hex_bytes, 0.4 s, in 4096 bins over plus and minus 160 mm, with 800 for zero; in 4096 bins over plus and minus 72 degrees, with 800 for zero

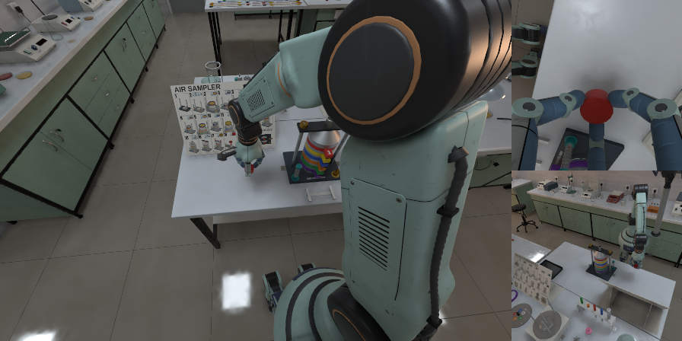R -25 546 382, -1 100 1, 2 -1 100, 29, tips 0 -22 146, 19 11 146, -20 12 146. Base. Head -12 56. Camera 679, 0 83 56, 100 0 0

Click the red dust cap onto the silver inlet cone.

4F29104737F67FD763E5B800800800800800800800800800800800800800800
